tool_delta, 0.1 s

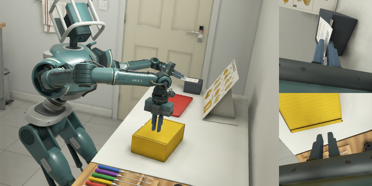R 130 656 1356, 0 100 0, 91 0 -42, 12. L 349 725 2307, 92 30 -26, -29 95 9, 9. Base. Camera 1609, 3 35 94, 100 -9 0

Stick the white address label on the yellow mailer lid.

R500500500 L500500500500500500492
